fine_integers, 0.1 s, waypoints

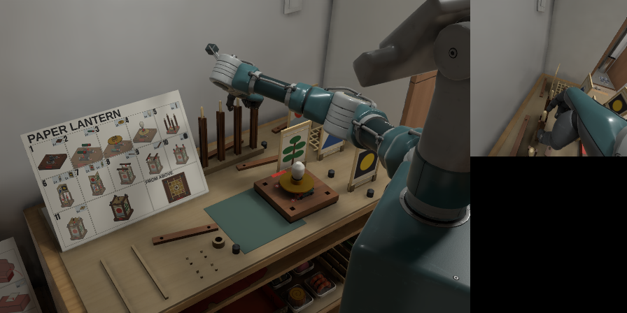R 657 -543 208, 40 -19 -90, -42 -91 0, 26, tips 15 18 124, 15 74 126, 7 44 74, -10 40 66, -21 40 59. Base. Camera 28 486 881, 43 -69 -58, -85 -53 0
65674,-54331,20803,28994,-6345,6703,2559,1515,1841,12412,1527,7408,12563,653,4392,7447,-1014,4004,6626,-2116,3953,5932,0,0,0

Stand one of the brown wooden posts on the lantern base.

66155,-54477,19780,29113,-6361,6607,2345,1507,2005,12407,1527,7108,12463,653,4394,7458,-1017,4005,6566,-2079,3956,5948,2,-1,1
